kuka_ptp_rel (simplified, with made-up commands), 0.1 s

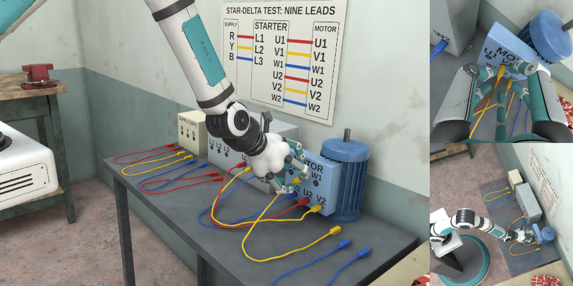R joints 31 38 116 -30 -25 126, 639 -285 123, 72 -19 -66, -45 -86 -24, 41, tips 0 -28 146, 34 -11 148, 17 23 146, -17 23 146, -28 -9 147. Torso joints 718. Base. Camera -56 -674 493, 69 63 -35, 68 -74 0

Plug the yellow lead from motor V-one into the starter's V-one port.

PTP_REL {A1 1.76, A2 -1.02, A3 1.10, A4 -4.71, A5 -0.08, A6 2.37}
GRIP(33.3)
SET_thumb({thumb_x 0.0, thumb_y 1.2, thumb_z 0.0})
SET_index({index_x -2.3, index_y 0.7, index_z -0.5})
SET_middle({middle_x -1.5, middle_y -2.3, middle_z 0.0})
SET_ring({ring_x 0.8, ring_y -1.8, ring_z 0.1})
SET_little({little_x 1.9, little_y 0.8, little_z -0.1})
